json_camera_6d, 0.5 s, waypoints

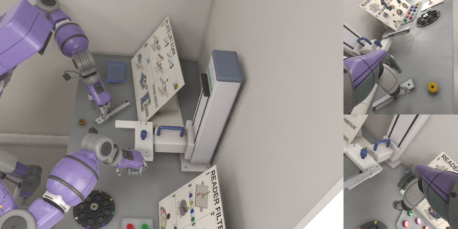R -142 187 1222, -14 64 76, 94 -15 30, 40, tips 15 19 124, 24 74 125, 6 74 125, -10 40 66. L -295 -9 1489, -13 64 76, -70 -60 38, 28, tips 15 -17 125, 15 -77 126, 6 -44 74, -10 -40 66. Base. Camera 2026, 14 -64 -76
{"right": {"position": [-0.142, 0.187, 1.222], "rotation": [-0.306, -0.753, 0.582, 0.942, -0.150, 0.302], "gripper": 0.040, "thumb": [0.015, 0.019, 0.124], "index": [0.024, 0.074, 0.125], "middle": [0.006, 0.074, 0.125], "ring": [-0.010, 0.040, 0.066]}, "left": {"position": [-0.295, -0.009, 1.489], "rotation": [-0.700, 0.480, -0.529, -0.701, -0.602, 0.382], "gripper": 0.028, "thumb": [0.015, -0.017, 0.125], "index": [0.015, -0.077, 0.126], "middle": [0.006, -0.044, 0.074], "ring": [-0.010, -0.040, 0.066]}, "base": [0.000, 0.000, 0.000]}

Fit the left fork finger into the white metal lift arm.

{"right": {"position": [-0.142, 0.187, 1.222], "rotation": [-0.308, -0.753, 0.582, 0.941, -0.152, 0.303], "gripper": 0.040, "thumb": [0.015, 0.019, 0.124], "index": [0.024, 0.074, 0.125], "middle": [0.006, 0.074, 0.125], "ring": [-0.010, 0.040, 0.066]}, "left": {"position": [-0.295, -0.009, 1.489], "rotation": [-0.700, 0.479, -0.529, -0.701, -0.602, 0.383], "gripper": 0.085, "thumb": [0.015, 0.010, 0.123], "index": [0.022, -0.103, 0.125], "middle": [0.006, -0.091, 0.125], "ring": [-0.010, -0.040, 0.065]}, "base": [0.000, 0.000, 0.000]}
